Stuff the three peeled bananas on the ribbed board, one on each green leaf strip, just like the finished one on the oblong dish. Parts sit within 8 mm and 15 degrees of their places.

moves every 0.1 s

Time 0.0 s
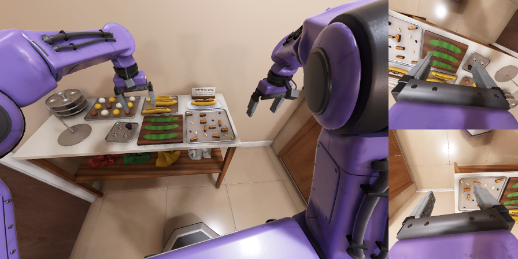C549 R565591348500600500402500479094e534515273 L445587354500600500402500479094e436526271

hold
B502500504
B509500514
B518500528
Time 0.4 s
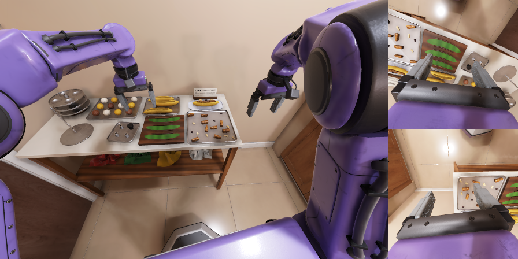C548 R565591349500600500402500479094e534515273 L445587355500600500402500479094e436526272

L497501502 B527501542
R496501504 B535502555
B542503566
L497501500 B547503572
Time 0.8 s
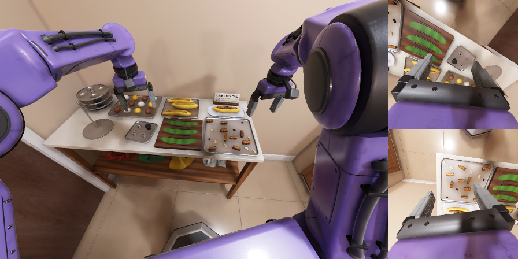C549 R565591348500600500402500479094e536515270 L445587354500600500402500479094e437525270

R498500501 B550503577
B552504579
B552504581
B550504577
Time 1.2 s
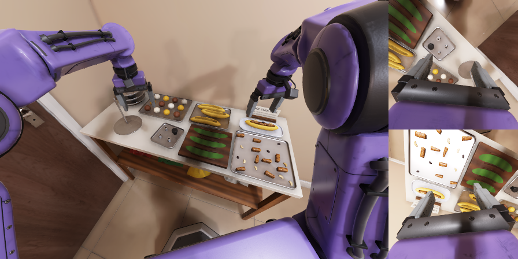C549 R565591349500600500402500479094e536515270 L444587354500600500402500479094e437525270

B546503570
B540503561
B533502551
B525501539
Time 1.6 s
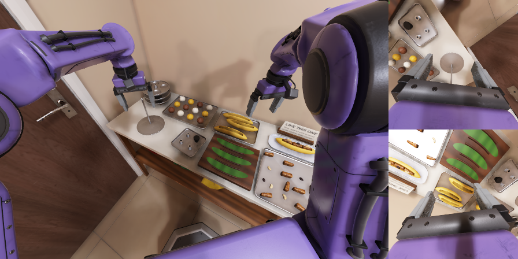C549 R565591349500600500402500479094e536515271 L445587354500600500402500479094e437525270

R502499497 L502498498 B517501524
hold
R503499497 L503498499
hold
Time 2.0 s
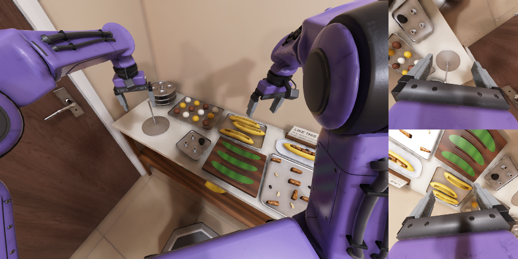C549 R565591348500600500402500479094e534515273 L445587354500600500402500479094e435525271

hold
hold
hold
hold
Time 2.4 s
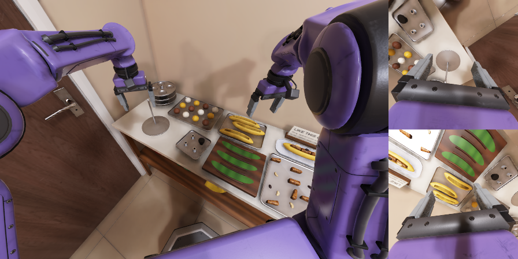C549 R565591348500600500402500479094e535515273 L445587354500600500402500479094e436526271

hold
hold
R498506503500495500500
R496515508500488500461
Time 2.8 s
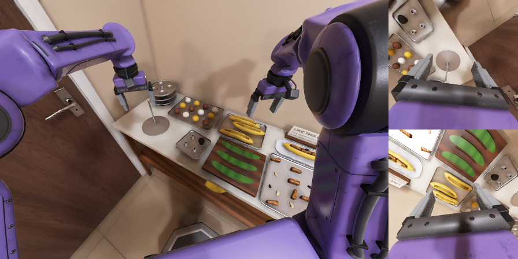C549 R565592349500600500403500477094e534515274 L445587354500600500402500479094e436526271

R492531517500476500500
R489545526500465500500
R487559533500455500500
R485567536500450500500e515523546
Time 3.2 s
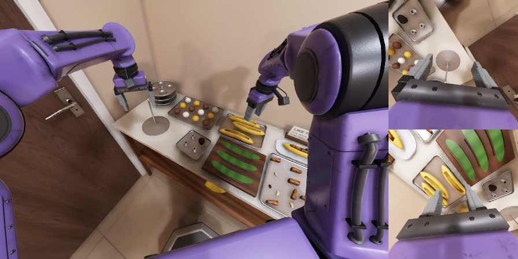C549 R562606357500600499418500443055e538517281 L445587354500600500402500479094e435526271

R486572533501453501500e513528546
R487573527501460501500
R491570518501473501500
R495564510501484500500
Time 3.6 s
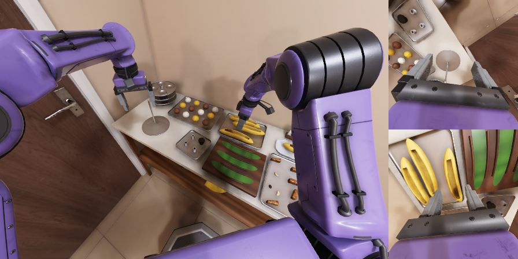C549 R558628365500600499448499415055e542526295 L445587354500600500402500479094e436526271

R498551504
R499536502
R500520501
R500509500
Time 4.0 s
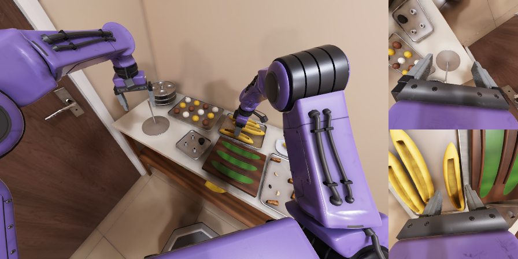C549 R558639366500600500451500413055e543532301 L445587354500600500402500479094e435526271

hold
hold
hold
R499509500
R499517499
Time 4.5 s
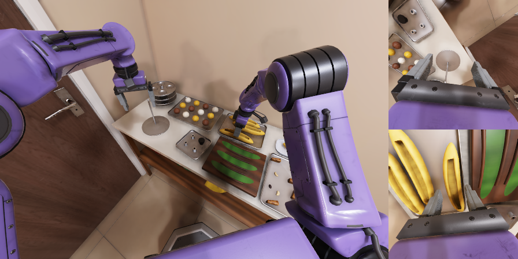C549 R558640366500600500451500413055e543533302 L445587354500600500402500479094e435526271

R499523499
R500522500
R500516500
hold
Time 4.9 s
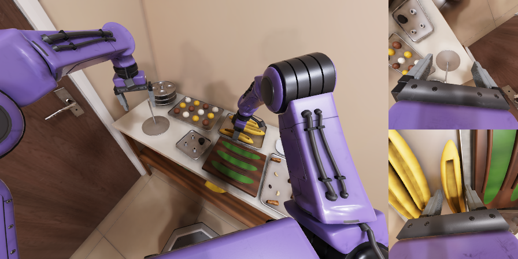C549 R558647366500600500451500413055e543536305 L445587354500600500402500479094e435526271

hold
hold
hold
R500500500501500500483
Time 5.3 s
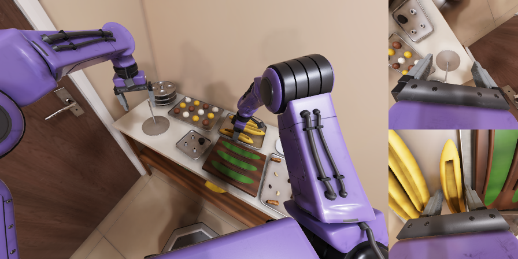C549 R558648366500600500451500413055e543537305 L445587354500600500402500479094e436526271

hold
hold
hold
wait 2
R500491500e495497497
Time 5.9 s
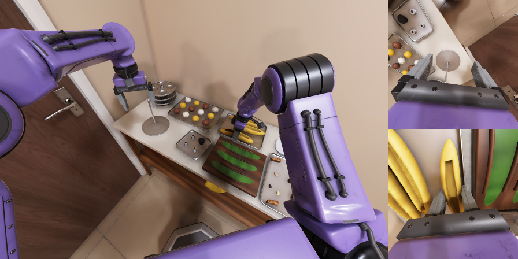C549 R558648366500600501451500413039e543536305 L445587354500600500402500479094e435526271

R500483500e495492493
R499475500
R499474498500503500500
R498479494500510500500
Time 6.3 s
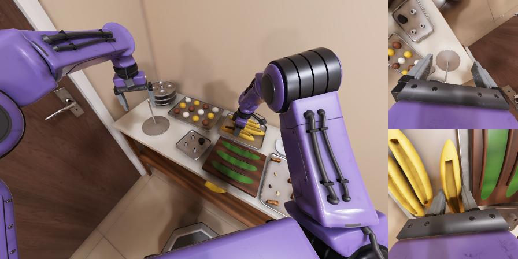C549 R557641365500600501450501414039e542534302 L445587354500600500402500479094e436526271

R496488488499519500500
R494495481499531500500
R491498475499541500500
R490499470500549499500
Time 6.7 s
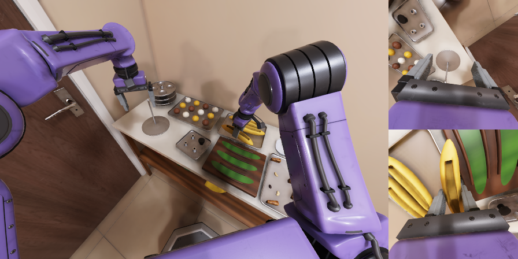C549 R555639360500600500424500435039e538531298 L445587354500600500402500479094e435526271

R489499467500552499500e484488481
R489499467500554500500e492485480
R489500466500554500500e499484481
R489500467500555500500e499485481
